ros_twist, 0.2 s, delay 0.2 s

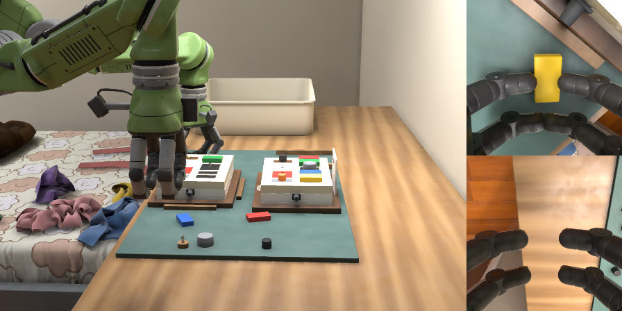R 472 -376 149, 0 0 -100, 4 100 0, 24, tips 18 -20 130, 18 20 130, -18 20 131, -18 -20 131. L 452 232 19, 0 0 -100, -83 -55 0, 16, tips 19 18 132, 18 -14 131, -18 -6 128, -18 6 127. Base. Camera 610 -1187 430, -5 96 -27, 100 4 -2

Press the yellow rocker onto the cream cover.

right_twist: {linear: {x: 0.000, y: 0.000, z: 0.000}, angular: {x: 0.00, y: 0.00, z: 0.00}}
right_gripper: {position: 0.024}
right_thumb: {thumb_x: 0.000, thumb_y: 0.000, thumb_z: 0.000}
right_index: {index_x: 0.000, index_y: 0.000, index_z: 0.000}
right_middle: {middle_x: 0.000, middle_y: 0.000, middle_z: 0.000}
right_ring: {ring_x: 0.000, ring_y: 0.000, ring_z: 0.000}
left_twist: {linear: {x: 0.022, y: -0.080, z: 0.148}, angular: {x: 0.00, y: -0.01, z: -0.75}}
left_gripper: {position: 0.001}
left_thumb: {thumb_x: 0.000, thumb_y: 0.000, thumb_z: 0.000}
left_index: {index_x: 0.000, index_y: 0.000, index_z: 0.000}
left_middle: {middle_x: 0.000, middle_y: 0.000, middle_z: 0.000}
left_ring: {ring_x: 0.000, ring_y: 0.000, ring_z: 0.000}
cmd_vel: {linear: {x: 0.000, y: 0.000}, angular: {z: 0.00}}
